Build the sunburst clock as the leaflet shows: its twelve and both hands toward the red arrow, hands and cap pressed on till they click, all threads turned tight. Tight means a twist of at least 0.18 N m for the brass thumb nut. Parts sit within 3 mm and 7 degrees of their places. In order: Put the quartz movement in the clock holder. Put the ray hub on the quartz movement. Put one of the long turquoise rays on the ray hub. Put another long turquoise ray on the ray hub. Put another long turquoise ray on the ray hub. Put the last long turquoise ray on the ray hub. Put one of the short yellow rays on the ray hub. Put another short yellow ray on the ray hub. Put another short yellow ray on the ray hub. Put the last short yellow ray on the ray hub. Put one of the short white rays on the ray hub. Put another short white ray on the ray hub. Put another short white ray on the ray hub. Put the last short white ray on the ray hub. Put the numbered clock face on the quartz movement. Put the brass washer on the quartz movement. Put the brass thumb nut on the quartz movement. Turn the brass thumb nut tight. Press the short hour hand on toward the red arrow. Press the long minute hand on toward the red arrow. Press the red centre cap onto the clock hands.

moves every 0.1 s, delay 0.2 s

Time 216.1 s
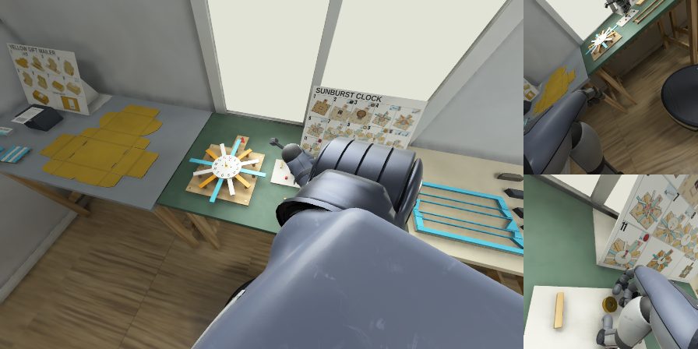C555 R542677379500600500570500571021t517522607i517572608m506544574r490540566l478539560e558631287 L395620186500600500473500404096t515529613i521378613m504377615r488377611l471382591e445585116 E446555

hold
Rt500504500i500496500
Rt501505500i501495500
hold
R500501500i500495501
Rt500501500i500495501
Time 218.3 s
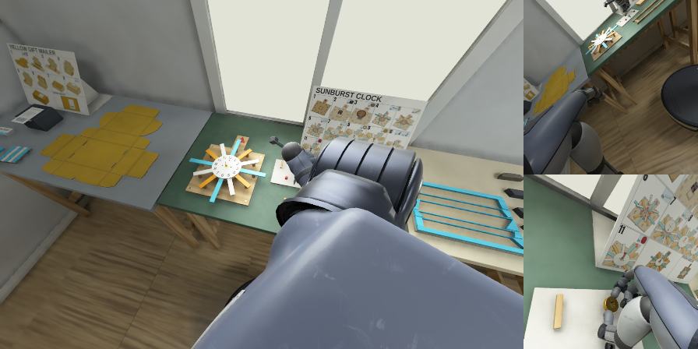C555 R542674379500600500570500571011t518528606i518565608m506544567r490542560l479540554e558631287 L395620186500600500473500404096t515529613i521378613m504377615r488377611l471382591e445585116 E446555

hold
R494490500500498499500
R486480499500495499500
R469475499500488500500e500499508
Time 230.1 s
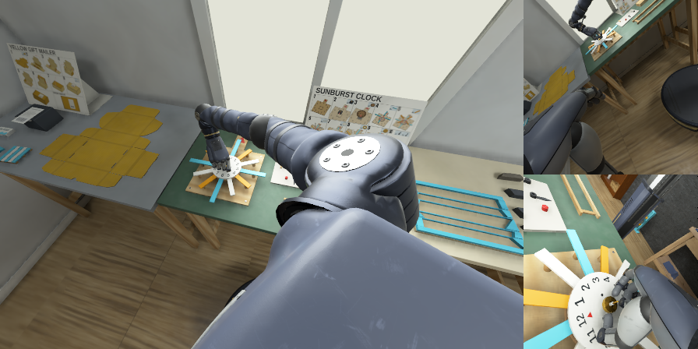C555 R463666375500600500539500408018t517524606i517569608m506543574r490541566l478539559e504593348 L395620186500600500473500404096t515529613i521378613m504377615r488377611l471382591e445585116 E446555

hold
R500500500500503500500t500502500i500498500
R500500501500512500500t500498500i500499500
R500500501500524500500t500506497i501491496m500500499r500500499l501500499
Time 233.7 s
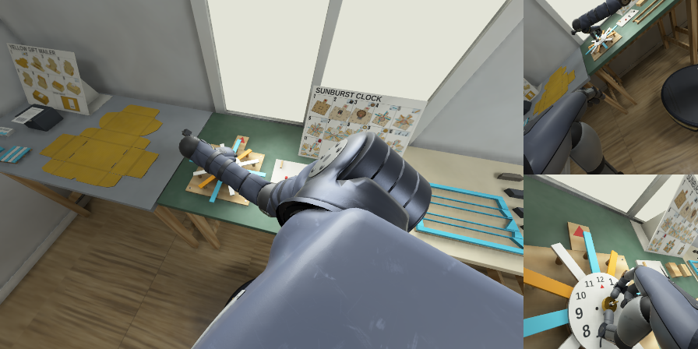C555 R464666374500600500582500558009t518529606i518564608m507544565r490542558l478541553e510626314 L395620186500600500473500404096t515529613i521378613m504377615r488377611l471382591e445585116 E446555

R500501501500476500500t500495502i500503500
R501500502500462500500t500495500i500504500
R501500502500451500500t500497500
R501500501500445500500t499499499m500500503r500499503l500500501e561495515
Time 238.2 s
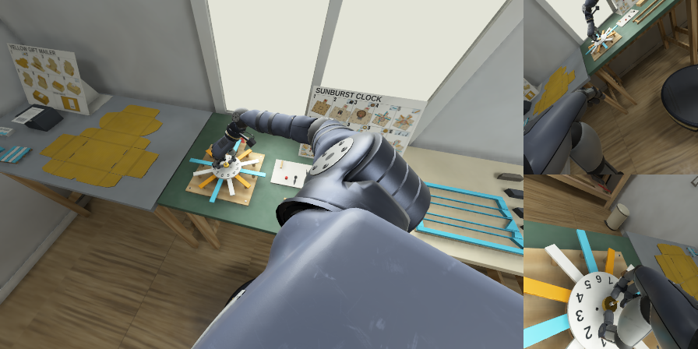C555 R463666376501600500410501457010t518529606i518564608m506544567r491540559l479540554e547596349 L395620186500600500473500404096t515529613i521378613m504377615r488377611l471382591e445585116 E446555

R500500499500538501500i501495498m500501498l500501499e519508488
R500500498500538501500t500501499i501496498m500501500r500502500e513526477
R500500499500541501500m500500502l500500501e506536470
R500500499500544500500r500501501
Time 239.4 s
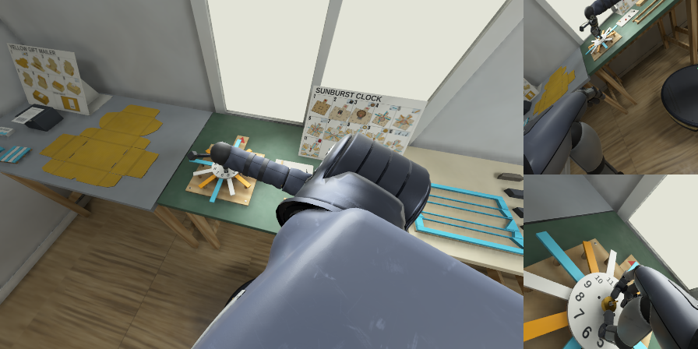C555 R465666376499600500505500600011t517528606i518563608m506545565r490542559l478541553e539626319 L395620186500600500473500404096t515529613i521378613m504377615r488377611l471382591e445585116 E446555

R498500498499545499500t501502499i501497499m500499501
R498500499499533499500l500500501e465492502
R499501499499518499500r500500501
Rt501501499i500497499m500500501
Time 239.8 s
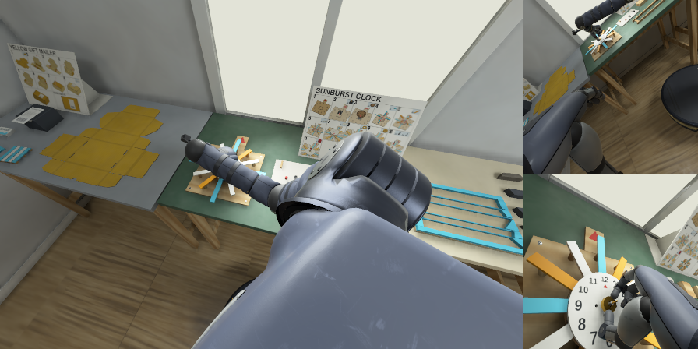C555 R465666375499600501572500570010t517529606i518564608m506545565r490542558l478541553e515627314 L395620186500600500473500404096t515529613i521378613m504377615r488377611l471382591e445586116 E446555

hold
Rm500500502r500500501l501500501
Ri500498499m500500501
Rt501500500i500499500m500500499l500500501
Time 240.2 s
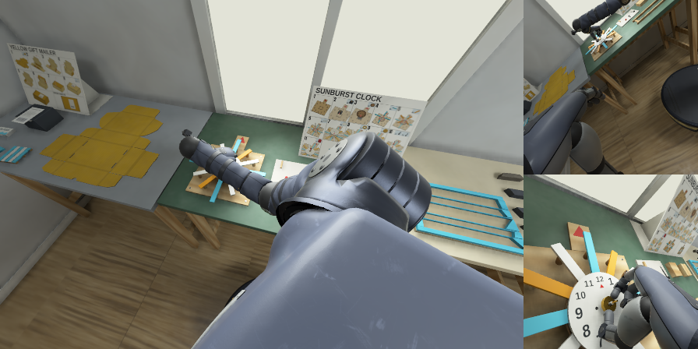C555 R464666374500600501582500558010t517529606i518564608m506544567r490542559l478541554e511625315 L395620186500600500473500404096t515529613i521378613m504377615r488377611l471382591e445586116 E446555

R500500500500497500500t500499500i500501500m500500499r500500499l499500499
R500500501500488500500t500497500i500502500r500500499
R500501501499476500500t499496500i500503500l500500499
R500501501499462500500t499495500i500504500e542504506
R501500501500451500500t500498500
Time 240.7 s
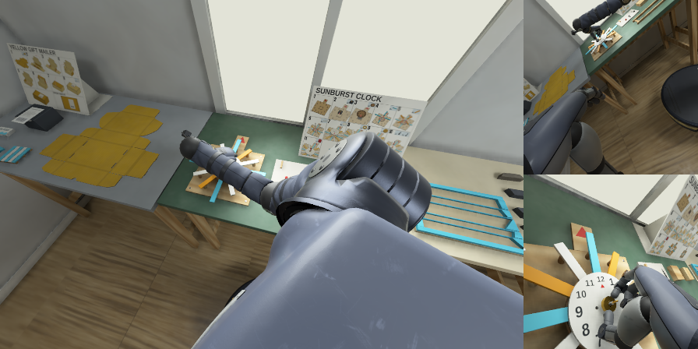C555 R465666375500600501577499564012t517528606i517565608m506544566r490542559l478541554e513626315 L395620186500600500473500404096t515529613i521378613m504377615r488377611l471382591e445585116 E446555

R501500501500445500500t500499500i500503500m500500501r500500501l501500501
R500499501500444500500m500500504r500498503l500500502e561486519
R500499502500444501500m500500506r500499505
R499500501499444501500r500499505
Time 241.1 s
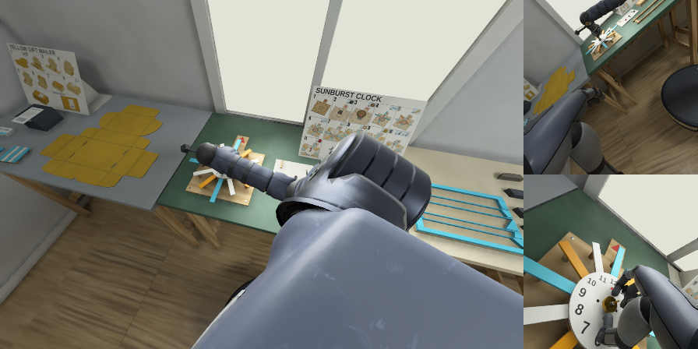C555 R465666375501600500522500598018t517524606i517569608m506544567r490542559l478541553e533626319 L395620186500600500473500404096t515529613i521378613m504377615r488377611l471382591e445585116 E446555

R499500501499444501500m500500504l500500502
R499499501499445501500i499499499r500500502
R499499501500451501500
R499498502500457502500l500500502
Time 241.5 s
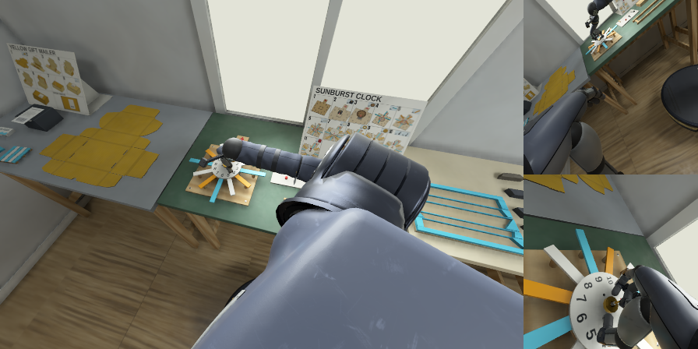C555 R464667375502600500444501583018t517524606i517570608m506544573r490540565l478541556e554615330 L395620186500600500473500404096t515529613i521378613m504377615r488377611l471382591e445585116 E446555

R499499502499460501500
R500499503499463501500l501498502e493474522
R500499502499464501500
R499499502499463500500l501499501
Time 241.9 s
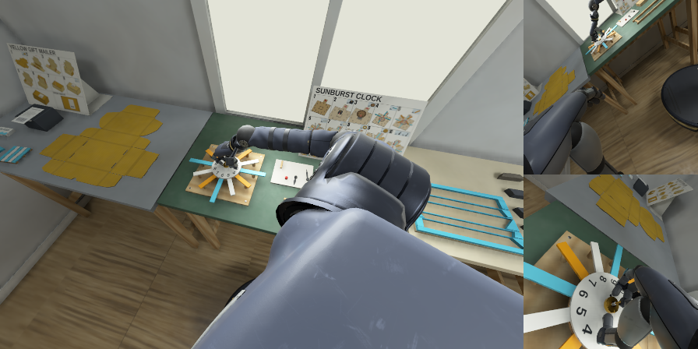C555 R464667375501600500405501530018t517524606i517570607m506544574r490540566l478541558e559599342 L395620186500600500473500404096t515529613i521378613m504377615r488377611l471382591e445585116 E446555

R498499501499459500500
R498499499500454501500
R498499499500449501500
R498500499500446500500
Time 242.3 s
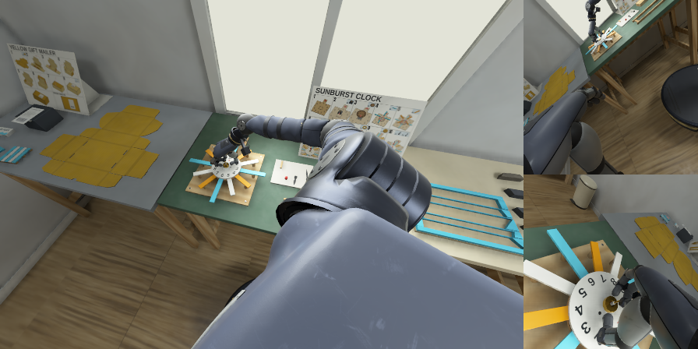C555 R464667376501600500403501475018t517524606i517570607m506544574r490540566l479539559e551597347 L395620186500600500473500404096t515529613i521378613m504377615r488377611l471382591e445586116 E446555

R498500499500444499500
R499500499500444499500
R500499499500444499500e439485503
R501499499500444499500
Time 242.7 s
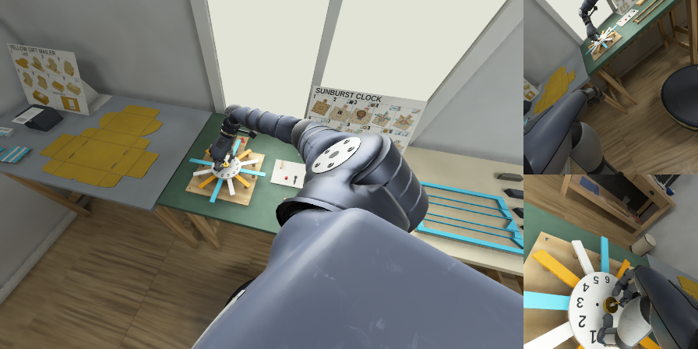C555 R463667375500600500448500415018t517524606i517570607m506544574r490540566l479539559e530598349 L395620186500600500473500404096t515529613i521378613m504377615r488377611l471382591e445586116 E446555

R501498500501453499500
R501499500501465499500
R501500501501479499500
R501500501
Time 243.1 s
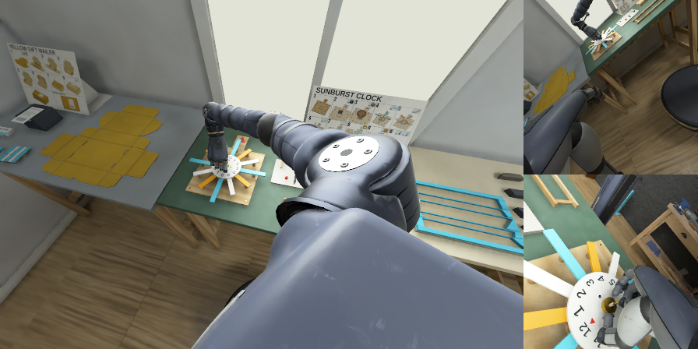C555 R463666374499600499522500402018t517524606i517570607m506544574r490540566l479539559e508593349 L395620186500600500473500404096t515529613i521378613m504377615r488377611l471382591e445585116 E446555

hold
hold
Rt500502500i500498500
R501500499500501499500t501505500i501495500
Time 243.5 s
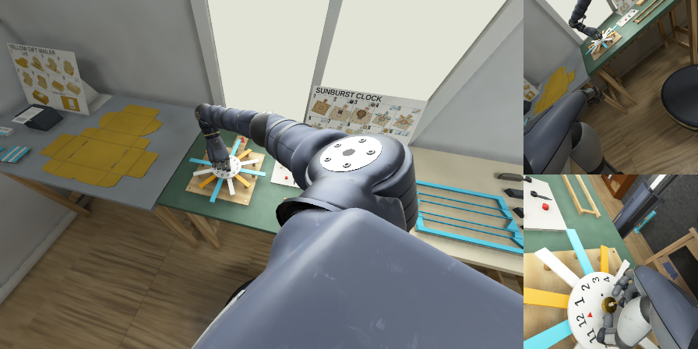C555 R463666375500600500540500408018t517524606i517570607m506544574r490540566l479539559e505592348 L395620186500600500473500404096t515529613i521378613m504377615r488377611l471382591e445585116 E446555

hold
R500500500500503500500i500496500
R500500501500512500500t500500499
R500501501500524500500t500507497i501492496m500500498r500500498l500500498
R500501501500538500500t501514494i503486492m500500497r500500497
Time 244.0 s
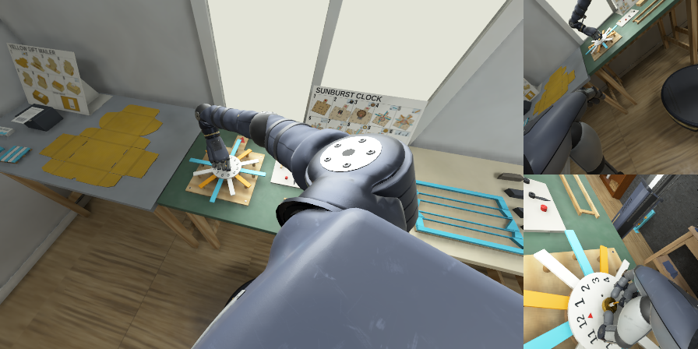C555 R463666375500600500538500407011t518528606i518565607m506544574r490540566l479539559e505592348 L395620186500600500473500404096t515529613i521378613m504377615r488377611l471382591e445585116 E446555

R500500501501549501500t501516493i503485491m500500497l501500497e548509507
R501500501500555501500t501515494i503484492m500500497r500500497
R501500501500556501500t501514495i503486494m500500497r500500497l501501498
R501501501500556501500t500511495i502487494m500500497l500500498
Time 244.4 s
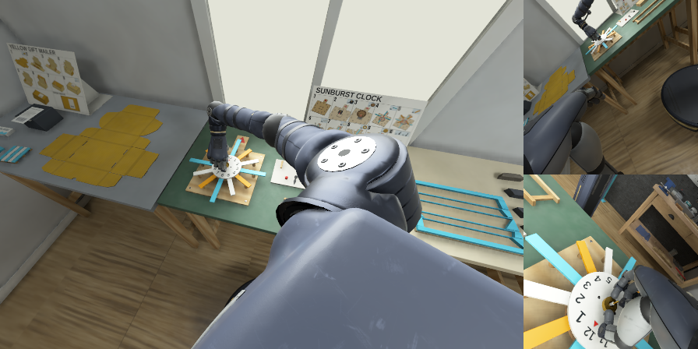C555 R463666375501600501487501401010t518529606i518564607m507544571r490540563l479539557e517595350 L395620186500600500473500404096t515529613i521378613m504377615r488377611l471382591e445585116 E446555

R501501501500555501500t500509496i502489495m500500497r500500497l500500498
R502501501500552501500t499507497i501492496m500500497l500500498e552495495
R502501501500549500500t499505498i501493497m500500497r500501497l500501498
R502501501500545500500t499503499i501495498m500500497l500501498
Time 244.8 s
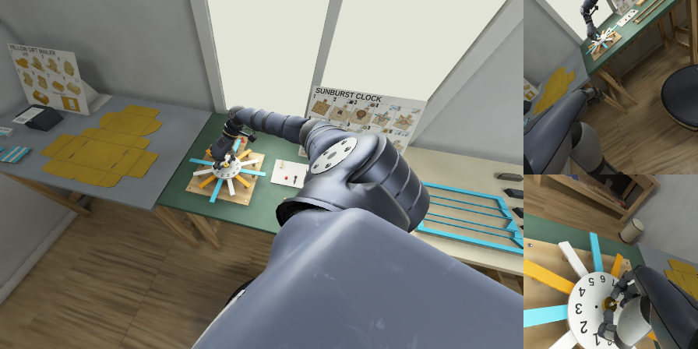C555 R463666376501600500419501441009t518529606i518564608m507544568r490540560l479539555e542598349 L395620186500600500473500404096t515529613i521378613m504377615r488377611l471382591e445585116 E446555

R501501500500541501500t499502499e525496493
R500501499501538501500t499501499i500496498m500501499r499501499l500501499e519511485
R500501499500539501500m500501501l500501500e512529474
R500501499500542501500i501497499m500500502r499501501l500500501e505537469
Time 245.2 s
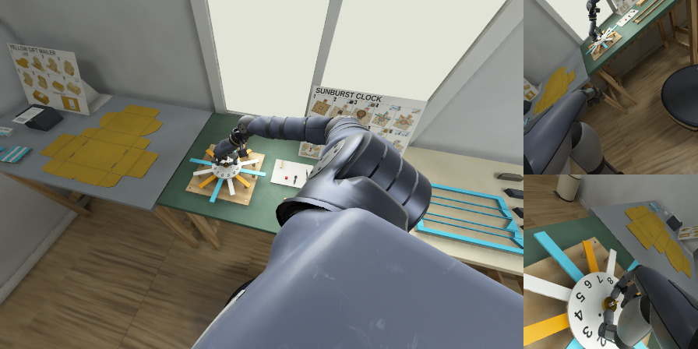C555 R464666376501600500400501503009t518529606i518564608m507544564r491541558l479540552e557594347 L395620186500600500473500404096t515529613i521378613m504377615r488377611l471382591e445585116 E446555

R501501500500544500500r500500502
R501501500501549499500m500500502l501499502
R501501500501554499500i500496498m500500501l501500501
R501501499500556500500
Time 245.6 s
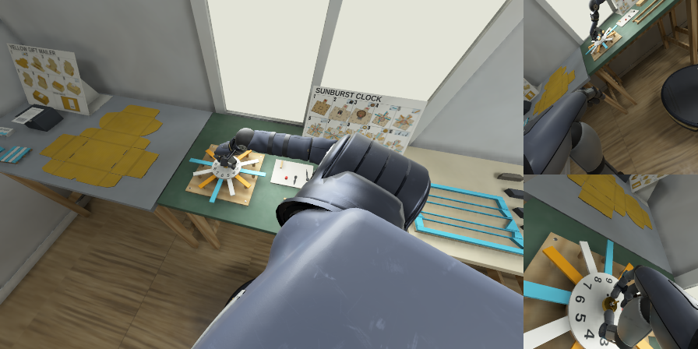C555 R464666375500600499419500559010t517529606i518564608m507544566r490542558l478541553e559607336 L395620186500600500473500404096t515529613i521378613m504377615r488377611l471382591e445585116 E446555

R500501499500557500500
R500501499500557499500
R500501499500556499500
R499501498500556499500e436507486
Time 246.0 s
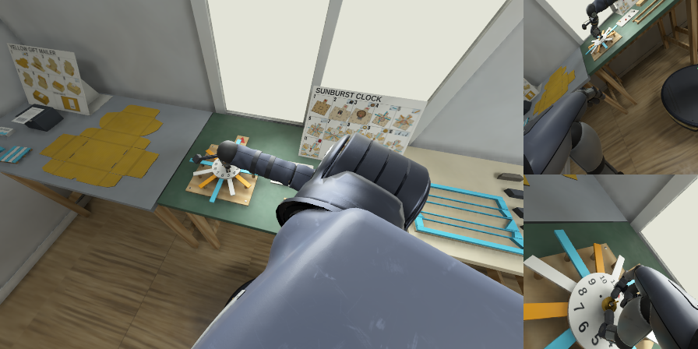C555 R465666375499600500486500599010t517529606i518564608m507544567r490542559l479541554e544624321 L395620186500600500473500404096t515529613i521378613m504377615r488377611l471382591e445585116 E446555

R499501498499553499500m500500499r500501499l500500499
R498502498499543499500e452493500
R499501498499531498500t501502499
R499501498499517499500t501503499i501495498m500500499r500500499
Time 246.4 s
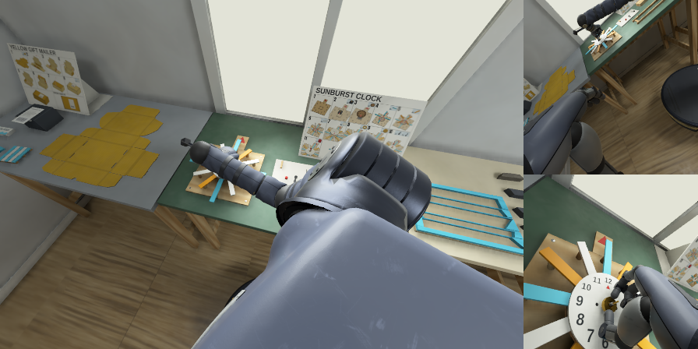C555 R465666375499600501562500579010t517529606i518564608m507544566r490542559l479541554e519628314 L395620186500600500473500404096t515529613i521378613m504377615r488377611l471382591e445585116 E446555

Rm500501498r500500498l500501499
Rr500501498
Rl500501499
Rm500500499l500500499
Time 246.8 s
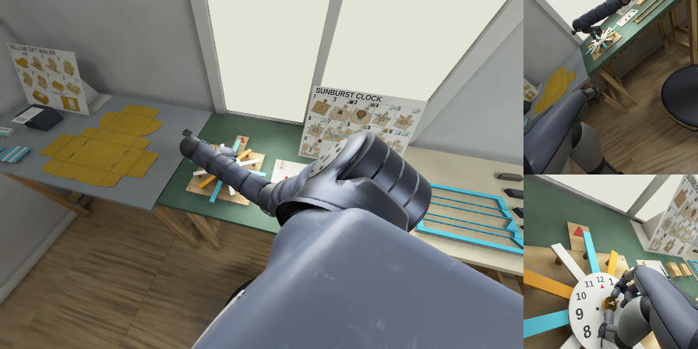C555 R465666374500600501582500557010t518529606i518564608m507544565r490542558l478541553e510626314 L395620186500600500473500404096t515529613i521378613m504377615r488377611l471382591e445585116 E446555

hold
Rt500502499i501496499
Rt500501500i500499500
R499501500500496500500t500499500i500501500m500500501l500500501
R500501500500486500500t500497500i500502500
R500501501499475500500t500496500i500504499
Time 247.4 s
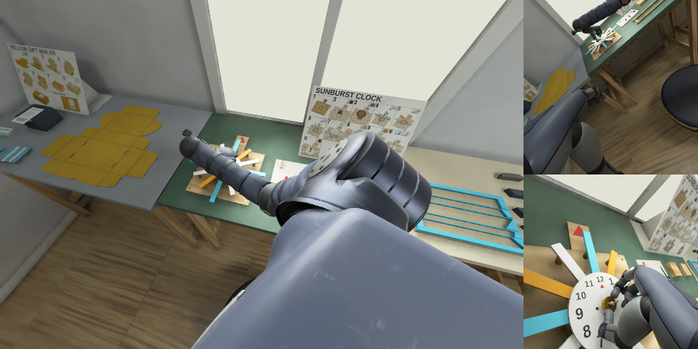C555 R465666374500600501582500558010t518529606i518565608m507545563r490543556l478542551e510626314 L395620186500600500473500404096t515529613i521378613m504377615r488377611l471382591e445585116 E446555

R501500501499461500500t499496500i499504500e543504507
R501500502500450500500m500500501r500499501
R501500501500445500500m500499505r500498503l500500502
R500500501500444500500m500499507r500499503l501498505e562486520
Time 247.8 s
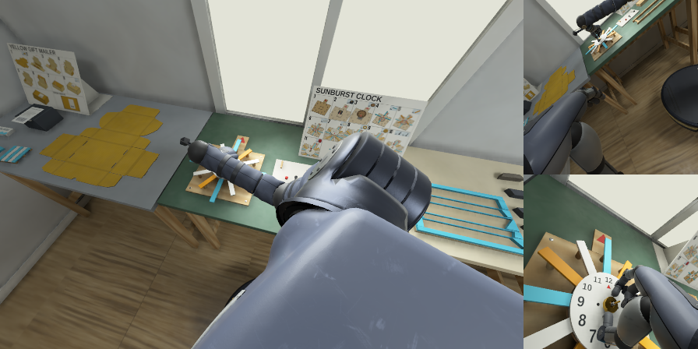C555 R465666375500600500549500587017t517525606i517569607m507545564r490543556l478542552e521627315 L395620186500600500473500404096t515529613i521378613m504377615r488377611l471382591e445585116 E446555

R499499501500443500500m500499507r500498506l501499503
R499499501500443501500m500500505r500499505l500499502
R499499501499444501500r500499505l500500502
R499500501499446501500m500500502r500500502
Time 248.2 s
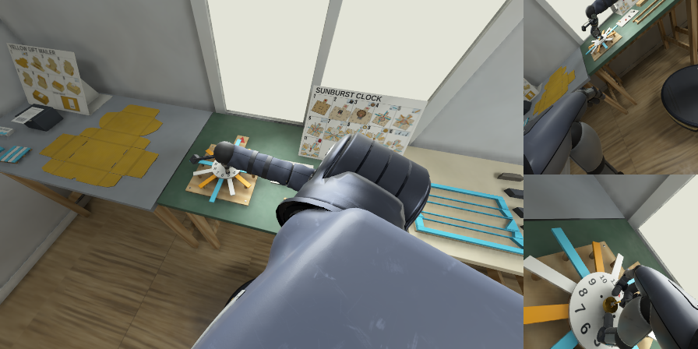C555 R464666375502600500469500595017t517524606i517570608m507544571r490541562l478540556e545622323 L395620186500600500473500404096t515529613i521378613m504377615r488377611l471382591e445585116 E446555

R499499501499451501500r500500502
R499498502499457501500l501500501
R500499502499460501500l501500501e500466527
R500499502500462501500
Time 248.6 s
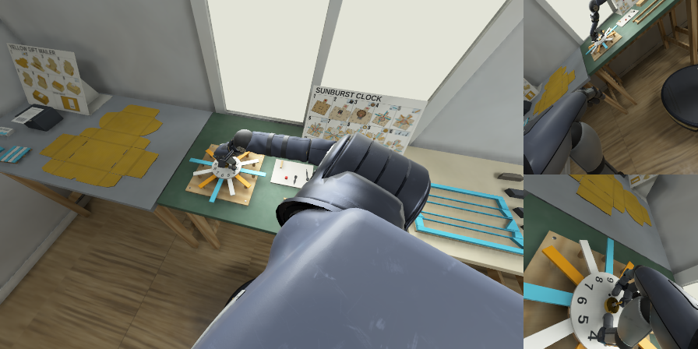C555 R464667375502600500412501548017t517524606i517570608m507544574r490540565l478540558e559606337 L395620186500600500473500404096t515529613i521378613m504377615r488377611l471382591e445585116 E446555

R500499503500463501500l500499501
R499499502499462501500
R498499500499457500500
R498499499500452500500l500500501
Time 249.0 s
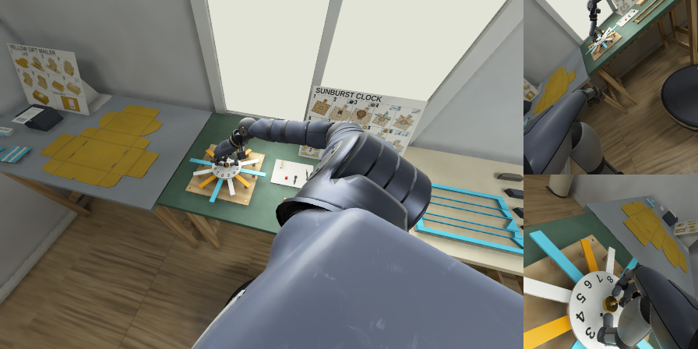C555 R464667376501600501400501495017t517524606i517570608m507544574r490540566l479539559e557597345 L395620186500600500473500404096t515529613i521378613m504377615r488377611l471382591e445585116 E446555

R498500499500448500500
R499500499499446500500
R499499499499445500500
R499499498500444499500e437486506
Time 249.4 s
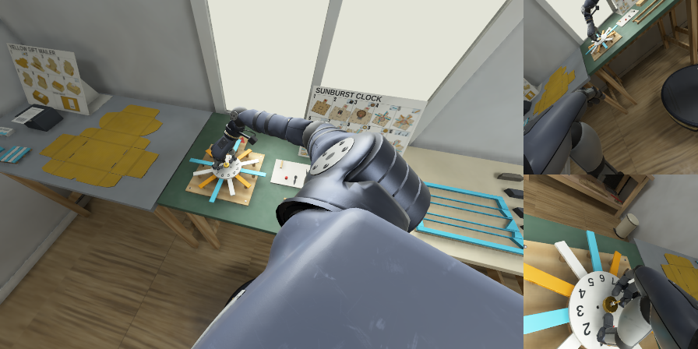C555 R464667375500600501428500431017t517524606i517570608m507544574r490540566l478539560e541599348 L395620186500600500473500404096t515529613i521378613m504377615r488377611l471382591e445585116 E446555

R500500498501443499500
R501499500501446499500
R501499500500455498500
R501499500501467498500
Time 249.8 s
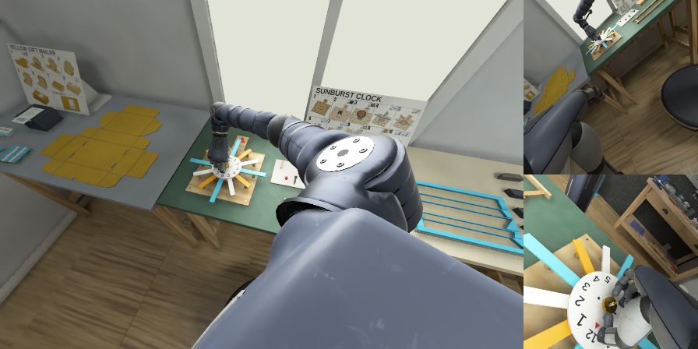C555 R463667374499600500501500400017t517524606i517570608m507544574r490540566l478539560e517595350 L395620186500600500473500404096t515529613i521378613m504377615r488377611l471382591e445585116 E446555

R501500500501482499500
hold
hold
hold
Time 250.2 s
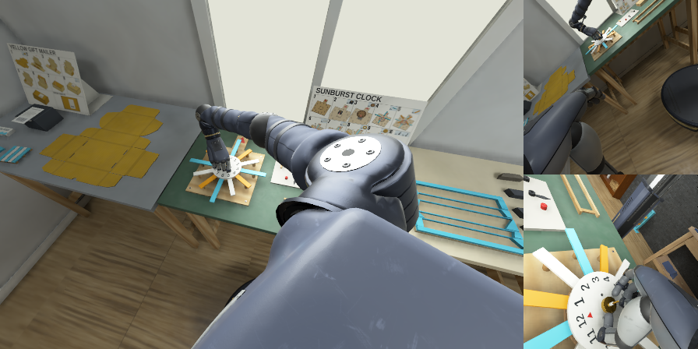C555 R464667374500600500540500408017t517524606i517570608m507544574r490540566l478539560e505592348 L395620186500600500473500404096t515529613i521378613m504377615r488377611l471382591e445585116 E446555

R500500501t501504500i501496500
Rt501505500i501495500
R500500501500501500500i501495500
R500500500500503500500
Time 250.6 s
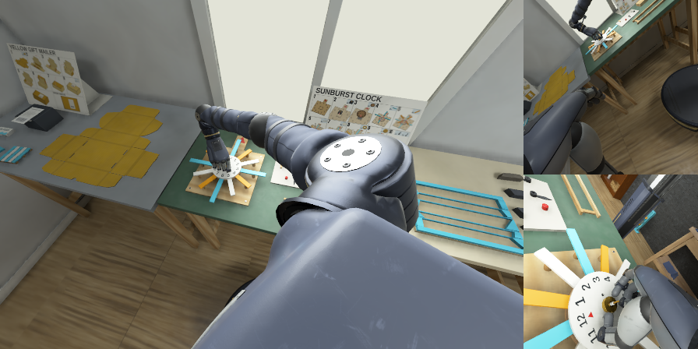C555 R464667375500600500539500408015t517526606i517568608m507544574r490540566l478539560e504592348 L395620186500600500473500404096t515529613i521378613m504377615r488377611l471382591e445585116 E446555

R500500500500512500500t500502499i501496498l501500499
R500500501500524500500t501511495i502487493m500500497r500500498l501500498
R500501501500538500500t502519491i504481489r500500497l501500497
R501501501500549500500t502515493i503485492m500500497e547510507
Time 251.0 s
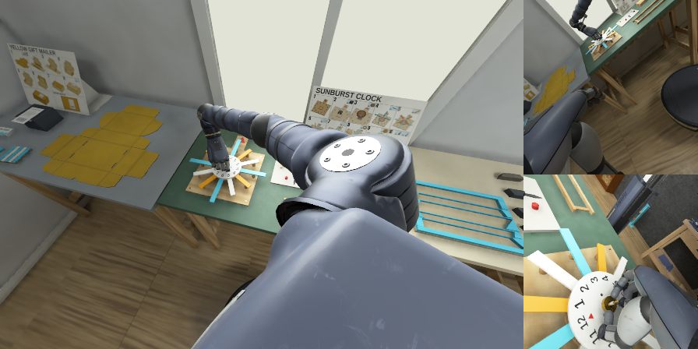C555 R463667375500600500528500404011t517528606i518565607m507544574r490540566l479539559e505593348 L395620186500600500473500404096t515529613i521378613m504377615r488377611l471382591e445585116 E446555

R501501502500555500500i503484493m500500497r500500497l501500497
R501501502500556501500t503513495i503486494m500500497r500500497
R501501502500556501500t503511496i501488495m500500497l500500498
R502501501500556501500t503509496i501490496m500500497r500500497l500500498
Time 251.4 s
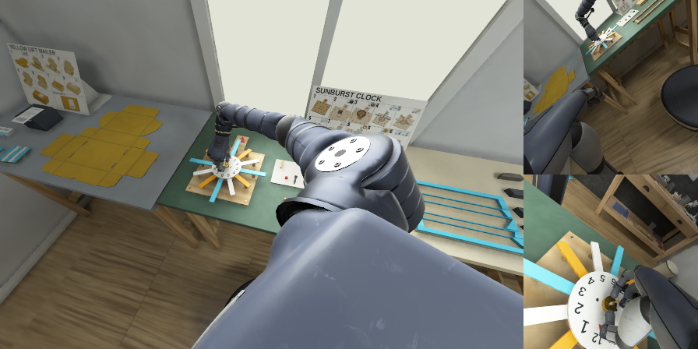C555 R463666375501600500458501409010t516529606i518564607m507544570r490540562l479539556e522596350 L395620186500600500473500404096t515529613i521378613m504377615r488377611l471382591e445585116 E446555

R502501501500552501500t503507497i501492497m500500497l500500498e554495494
R502501501501549500500t503505498i501494498m500500497r500501497l500501498
R501501500501545500500t502504498i501495498m500500497l500501498
R501501499500541501500t501502498i500496498m500501498e525497493
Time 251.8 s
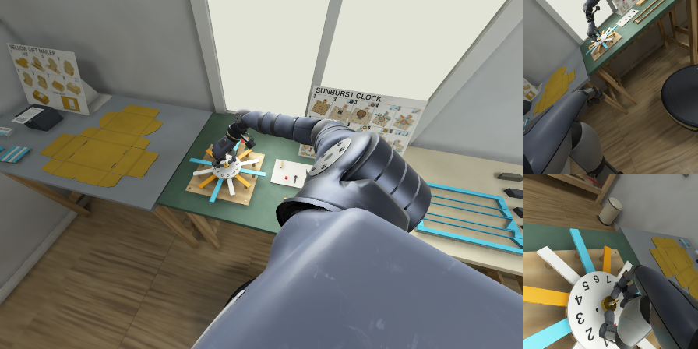C555 R464666376501600500406501465010t517529606i518564608m507544566r491540559l479539553e547597348 L395620186500600500473500404096t515529613i521378613m504377615r488377611l471382591e445585116 E446555

R500501498500538501500t501501499i500497499r499502499l500501499e518512484
R500501498500539501500m500500502r499501501l500501501e512530473
R500501498501541501500i500498499l500500502e505538468
R500501499501544500500m500499503r500500502
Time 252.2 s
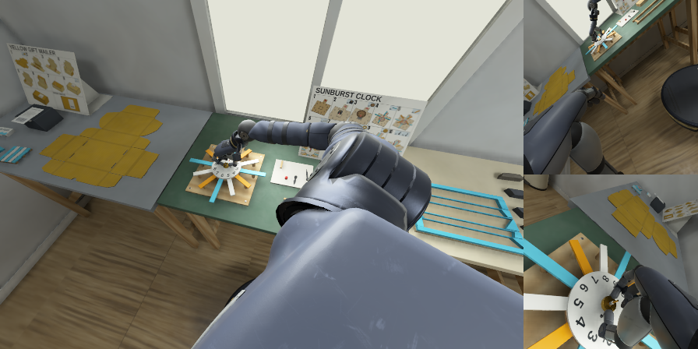C555 R464667376501600500403501524010t518529606i518564608m507545564r490542557l479541552e558597345 L395620186500600500473500404096t515529613i521378613m504377615r488377611l471382591e445586116 E446555

R500501500501549499500m500500502r500500502
R500501500501554500500i500497499m500500502l501500501
R500502499501556500500m500500501
R500502499500557499500t500502499m500500499r500500499
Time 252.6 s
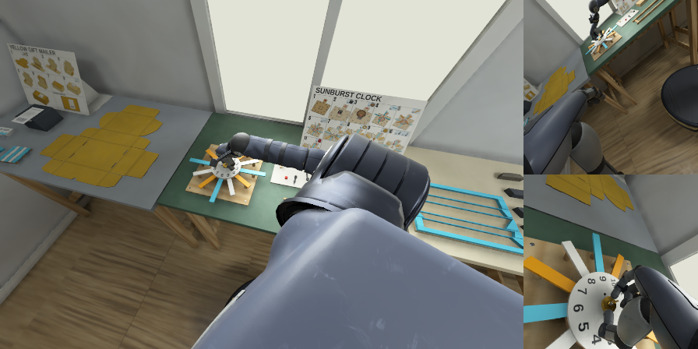C555 R464666376500600499439500579010t518529606i518564607m507544567r490542559l478541554e557612332 L395620186500600500473500404096t515529613i521378613m504377615r488377611l471382591e445585116 E446555

R500502499500557499500l500500499
R499502499500556499500e438514480
R499502499500556498500
R499502498500554498500t501501499e439498493
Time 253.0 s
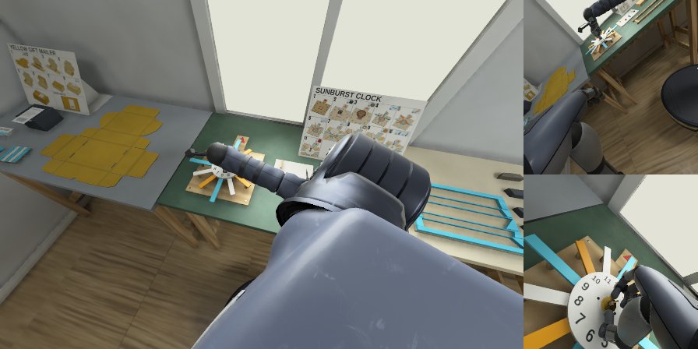C555 R465666376498600500517500599010t517529606i518564608m507544566r490542559l479541554e537627317 L395620186500600500473500404096t515529613i521378613m504377615r488377611l471382591e445585116 E446555

R499502499500544498500m500500501r500500501l500500501
R499501499499531499500i500498500e467492502
R499501499499516499500
Rt501502499i500497499
